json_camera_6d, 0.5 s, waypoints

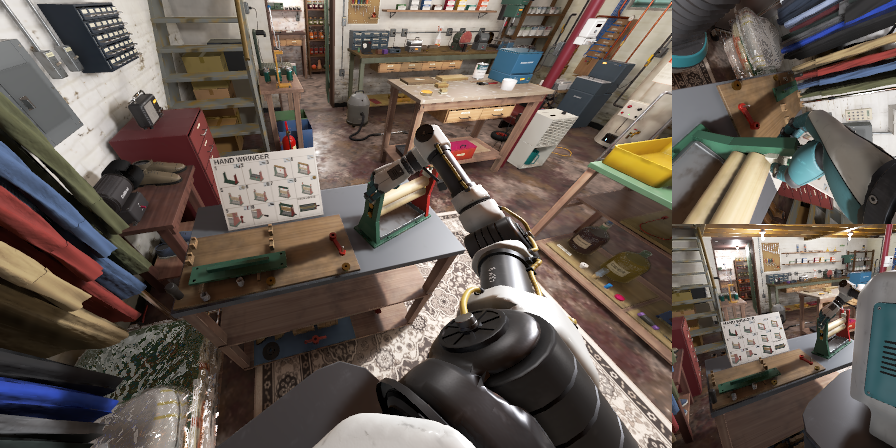R 132 -94 747, -30 32 90, -82 40 -41, 30, tips 15 24 124, 24 69 125, 6 69 125, -10 43 56, -22 42 51. Base. Head -35 43. Camera 674, 1 -70 -71
{"arm": {"position": [0.132, -0.094, 0.747], "rotation": [0.490, 0.861, -0.139, -0.818, 0.398, -0.414], "gripper": 0.030, "thumb": [0.015, 0.024, 0.124], "index": [0.024, 0.069, 0.125], "middle": [0.006, 0.069, 0.125], "ring": [-0.010, 0.043, 0.056], "little": [-0.022, 0.042, 0.051]}, "base": [0.000, 0.000, 0.000], "head": [-0.607, 0.758]}

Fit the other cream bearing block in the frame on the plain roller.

{"arm": {"position": [0.131, -0.094, 0.747], "rotation": [0.490, 0.861, -0.139, -0.818, 0.398, -0.415], "gripper": 0.041, "thumb": [0.015, 0.017, 0.125], "index": [0.024, 0.075, 0.125], "middle": [0.006, 0.076, 0.126], "ring": [-0.010, 0.043, 0.057], "little": [-0.021, 0.041, 0.051]}, "base": [0.000, 0.000, -0.001], "head": [-0.606, 0.759]}
